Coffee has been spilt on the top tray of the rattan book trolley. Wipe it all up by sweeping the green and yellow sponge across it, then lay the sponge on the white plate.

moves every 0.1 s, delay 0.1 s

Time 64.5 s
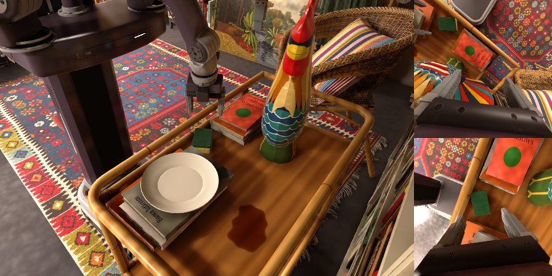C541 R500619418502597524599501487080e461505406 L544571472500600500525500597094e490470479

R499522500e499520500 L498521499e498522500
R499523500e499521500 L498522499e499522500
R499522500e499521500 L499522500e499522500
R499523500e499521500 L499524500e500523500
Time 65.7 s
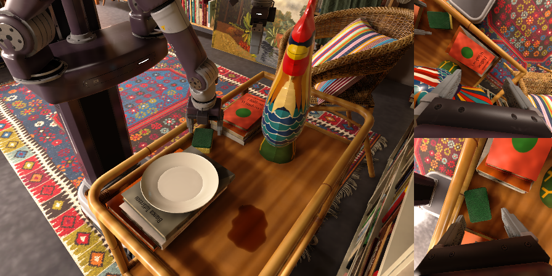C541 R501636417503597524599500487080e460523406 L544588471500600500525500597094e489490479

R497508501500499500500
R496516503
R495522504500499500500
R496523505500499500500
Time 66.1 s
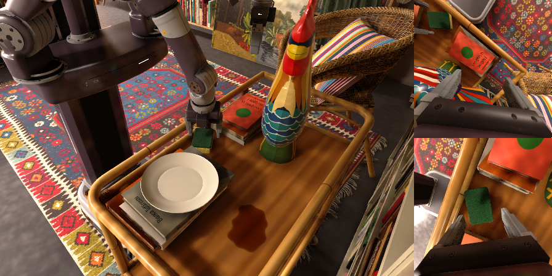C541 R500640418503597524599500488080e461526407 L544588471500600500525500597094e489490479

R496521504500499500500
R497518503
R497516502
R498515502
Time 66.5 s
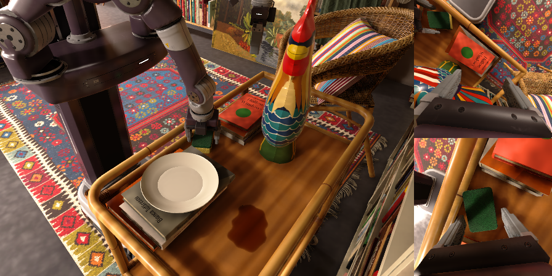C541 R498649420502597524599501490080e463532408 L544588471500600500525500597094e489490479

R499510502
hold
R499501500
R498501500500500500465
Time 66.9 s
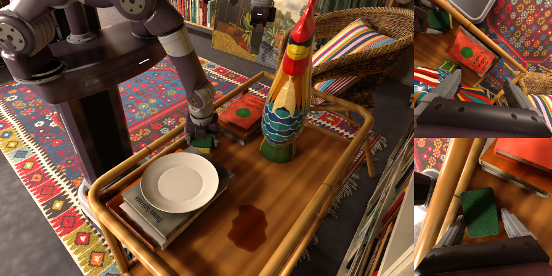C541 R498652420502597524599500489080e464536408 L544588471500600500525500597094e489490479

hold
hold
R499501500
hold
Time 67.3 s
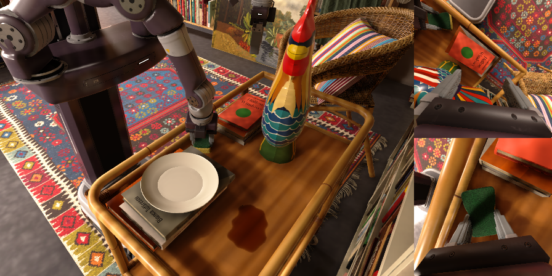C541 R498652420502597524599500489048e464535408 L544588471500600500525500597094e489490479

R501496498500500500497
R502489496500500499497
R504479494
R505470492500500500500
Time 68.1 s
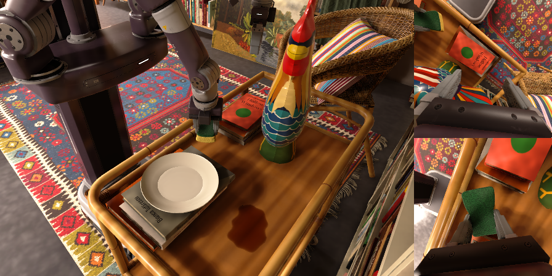C541 R502634416503597524599500489047e460524406 L544588471500600500525500597094e489490479

R500490498
R500497499
hold
hold
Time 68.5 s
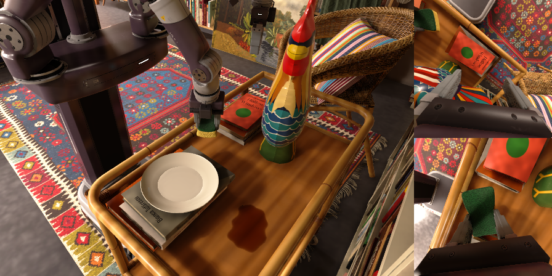C541 R502630416502597524599500489047e459519406 L544588471500600500525500597094e489490479

R500497496500505500500
R501493491500512500500
R505490482500520500500
R509489474500525500500
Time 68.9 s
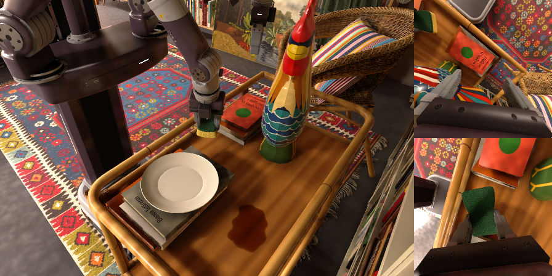C541 R503628413505597524598500478047e458518405 L544588471500600500525500597094e489490479

R511492469500528500500
R513495467500529500500
R515497464500529500500
R518497460499529500500
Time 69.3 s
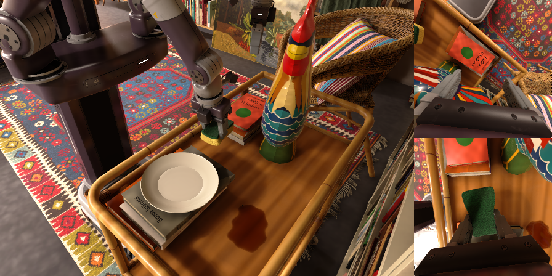C541 R508624400514597520581501441047e457516399 L544588471500600500525500597094e489490479

R520499459499529500500
R523501460499528500500
R525503461500528500500
R527504462500529500500
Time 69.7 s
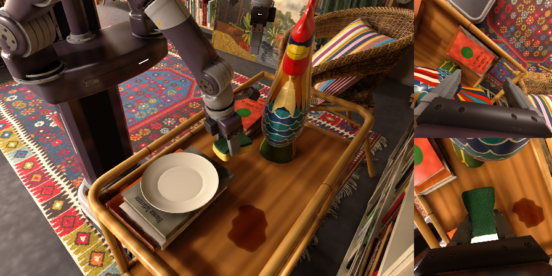C541 R518624383520597512551501414047e459519392 L544588471500600500525500597094e489490479

R527506462499529500500
R528509463499528500500
R524519468499524500500
R519529475499519500500
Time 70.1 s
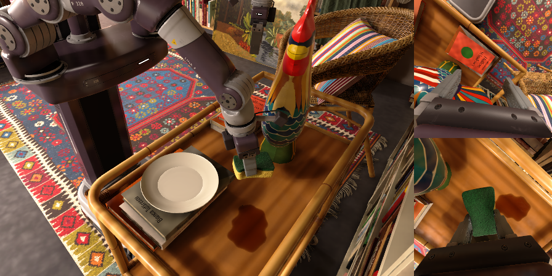C541 R529627368522597504512501401047e463529386 L544588471500600500525500597094e489490479

R511541486499511499500
R504546495
R500540499
R500529500
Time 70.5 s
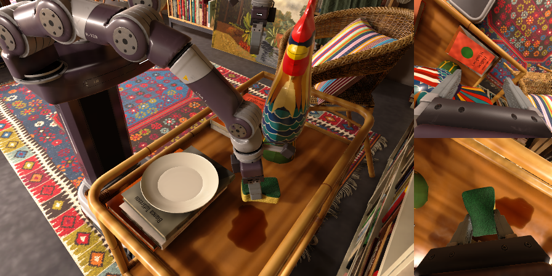C541 R533643363522598500498501400047e467547383 L544588471500600500525500597094e489490479

R500521501
R499517501
R499510501
R499504500
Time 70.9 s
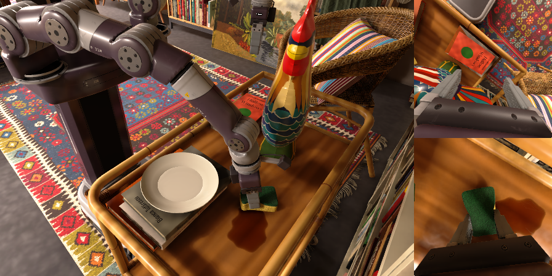C541 R534652363522597500499500400048e468556383 L544588471500600500525500597094e489490479

hold
hold
R497502496500501500500
R492502488500503500500
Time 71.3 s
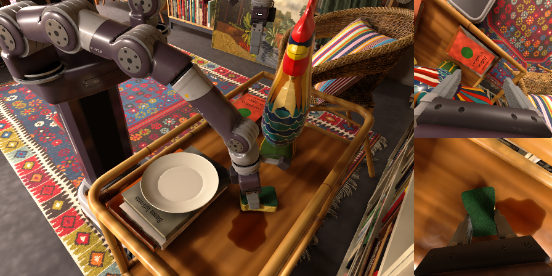C541 R534652363523597500499500400048e468556383 L544588471500600500525500597094e489490479

R488502479500505500500
R486501471500506501500
R486501467500507501500
R486502466500507500500
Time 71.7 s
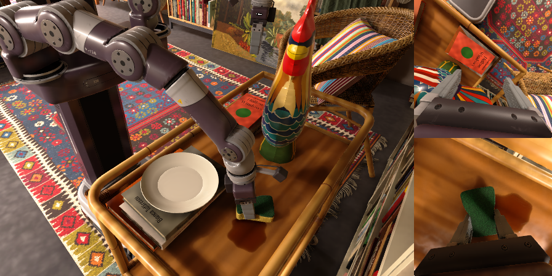C541 R529652354522598499491500400048e466556379 L544588472500600500525500597094e489490479

R485502467499507500500
R483501467499507500500
R481501468499507500500
R479501469500507500500
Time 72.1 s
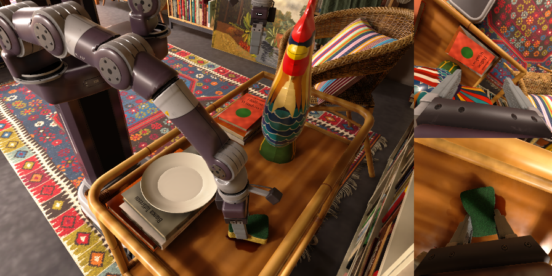C541 R523652340522597496481500402048e462557372 L544588472500600500525500597094e489490479

R485502473500506500500
R497502479
R507501491
R511501506499498500500
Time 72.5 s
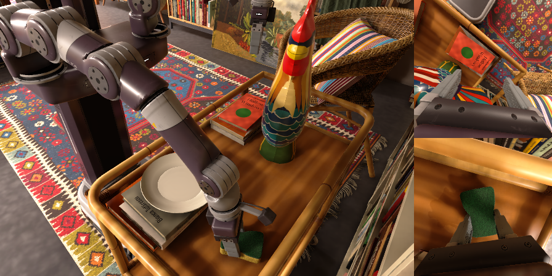C541 R519652330522597495475501403048e459559366 L544588471500600500525500597094e489490479

R514502519499496500500
R517502527499494500500
R518501532500493500500
R517501533500493500500
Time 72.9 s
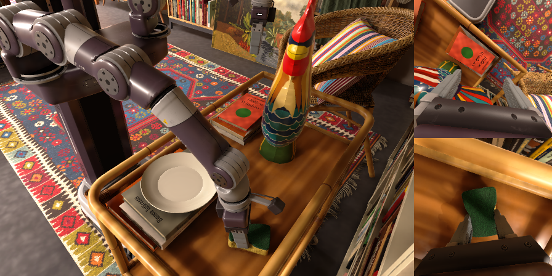C541 R525652337522598495481499402048e461561370 L544588471500600500525500597094e489490479

R516502534501493500500
R516502534501493499500
R514502532501493499500
R511501527500494500500
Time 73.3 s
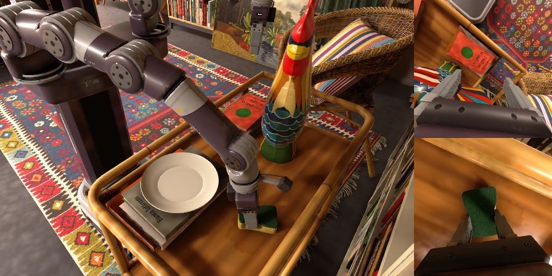C541 R532652350522597498490500400048e465561377 L544588471500600500525500597094e489490479

R507502519500496500500
R503502510
hold
hold
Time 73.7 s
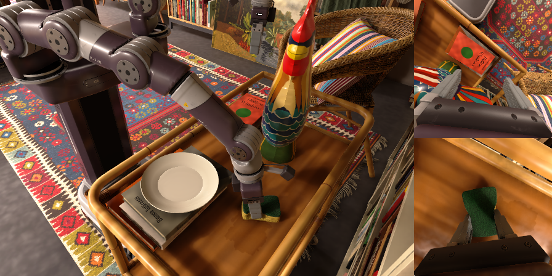C541 R534652356522597498494499400048e467561380 L544588471500600500525500597094e489490479

R499490501
R499478502
R500464501
R499455501
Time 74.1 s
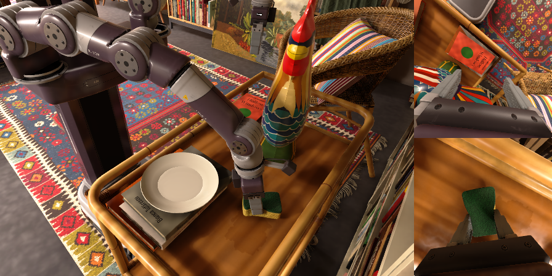C541 R534647356522597498495500400048e467556380 L544588471500600500525500597094e489490479

R497447501
R492449501
R477460503
R459475506
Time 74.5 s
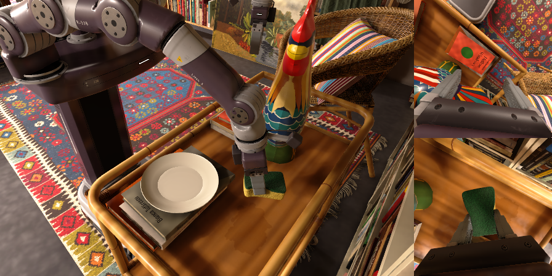C541 R532626356523597498495499400047e465538381 L544588471500600500525500597094e489490479

R448488508501500500500
R444497508
R443501508
R442502509
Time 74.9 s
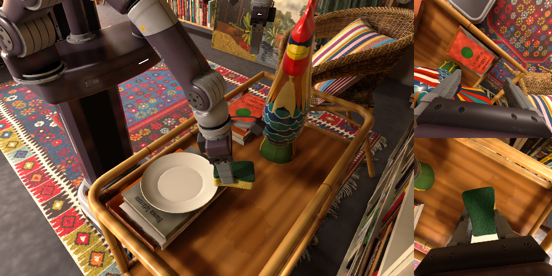C541 R511621359523597499495500400047e455519382 L544588471500600500525500597094e489490479

R442503509
R444504509
R452510507500500500500
R463516505
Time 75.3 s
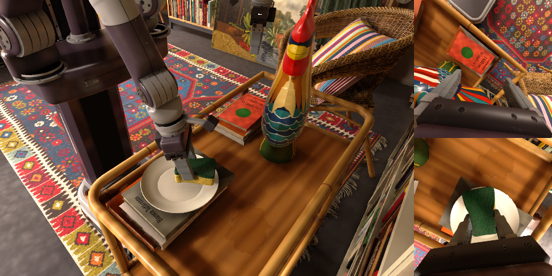C541 R489622363524597499495500400047e444509382 L544588471500600500525500597094e489490479

R478520503
R491521502
R498518501
R499513500
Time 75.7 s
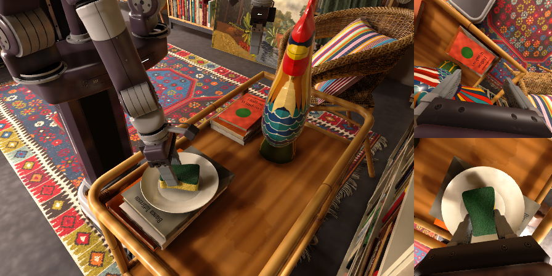C541 R481630364523597499495500400047e440512382 L544588471500600500525500597094e489490479

R499507500
hold
hold
hold
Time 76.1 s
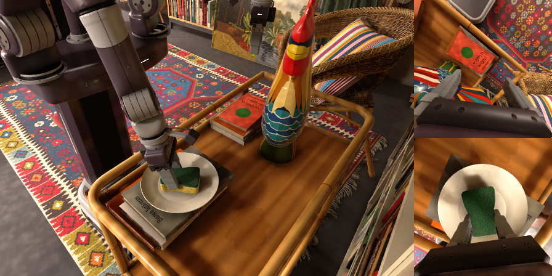C541 R481632364523597499495500400048e441515381 L544588471500600500525500597094e489490479

R499501500500500500530
hold
hold
hold
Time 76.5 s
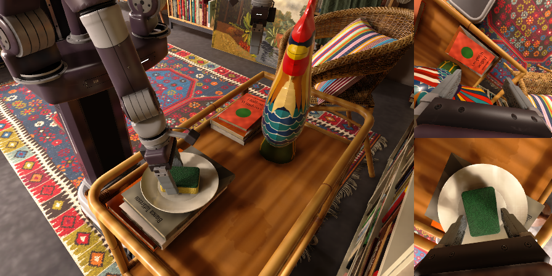C541 R481632364523597499495500400078e441515381 L544588471500600500525500597094e489490479

R499500500500500500507
R499492500
R498482500
R497470501
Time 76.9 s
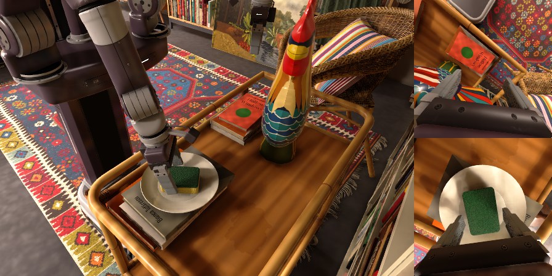C541 R481630364523597499495500400085e441514381 L544588471500600500525500597094e489490479

R495462501
R492456500
R489456500
R490464500
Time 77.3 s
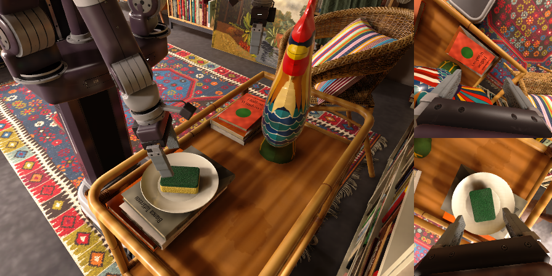C541 R479613364524597499495500400085e436501384 L544588471500600500525500597094e489490479

R492476501
R495488500
hold
R499501500
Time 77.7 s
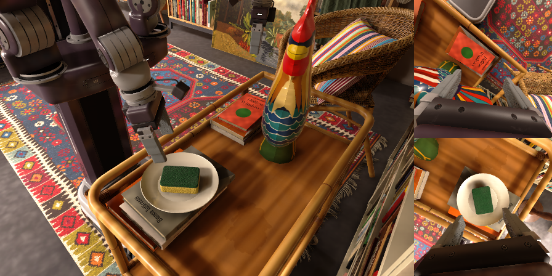C541 R477604364523597499495500400085e429493388 L544588471500600500525500597094e489490479

hold
hold
hold
hold
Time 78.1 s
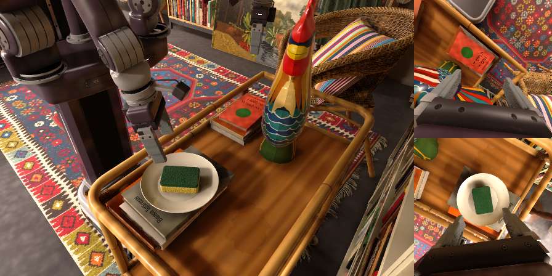C541 R477604364523597499495500400085e429493388 L544588471500600500525500597094e489490479

hold
hold
hold
hold
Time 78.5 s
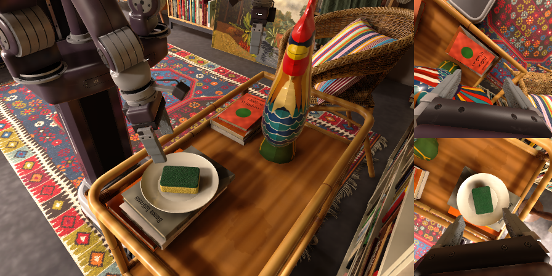C541 R477604364523597499495500400085e429493388 L544588471500600500525500597094e489490479

hold
hold
hold
hold
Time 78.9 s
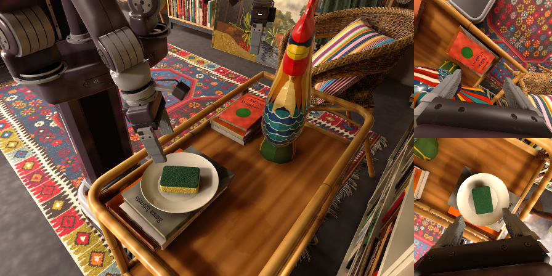C541 R477604364523597499495500400085e429493388 L544588471500600500525500597094e489490479

hold
hold
hold
hold
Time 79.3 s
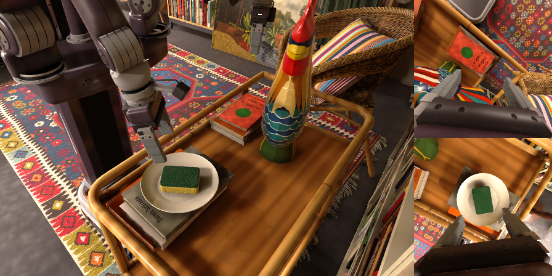C541 R477604364523597499495500400085e429493388 L544588471500600500525500597094e489490479

done
